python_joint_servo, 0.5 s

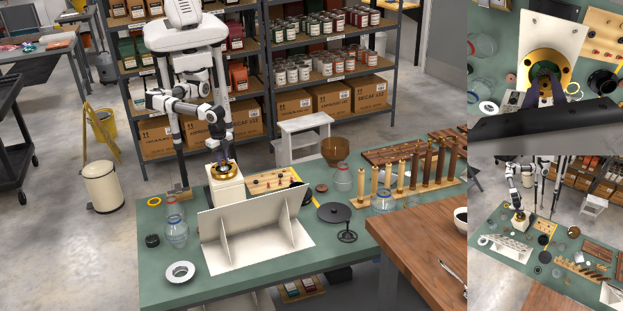R joints 45 102 -92 89 -77 88 19, 795 1 242, -1 1 -100, -42 91 1, 23. Torso joints 676. Base. Camera 2341 -200 1117, -87 14 -48, 22 97 -12
arm.servo_j([0.786, 1.782, -1.609, 1.556, -1.346, 1.542, 0.327])
arm.gripper.move(0.023)
torso.move(0.676)
base.move(0.000, 0.000, 0.000)

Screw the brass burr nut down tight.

arm.servo_j([0.778, 1.844, -1.675, 1.556, -1.282, 1.487, 1.504])
arm.gripper.move(0.000)
